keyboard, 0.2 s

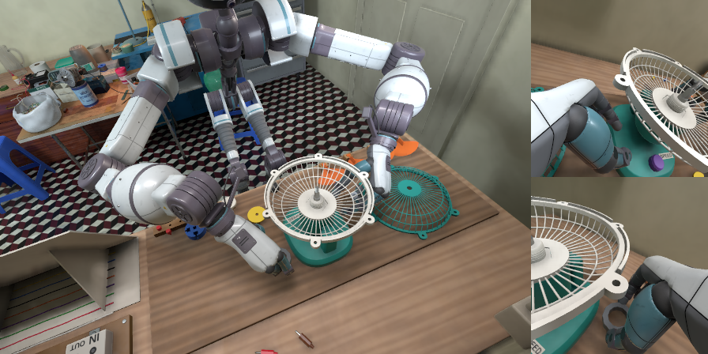R -47 591 280, 27 94 20, 58 0 -81, 28, tips 21 24 153, 22 90 154, 8 55 79. L 127 577 422, -78 61 -17, -34 -17 93, 18, tips 21 -31 153, 23 -85 155, 9 -54 93. Base. Camera 1454, -10 73 67, 99 13 0

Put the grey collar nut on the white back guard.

R> a4 r23 s4 q5 x15
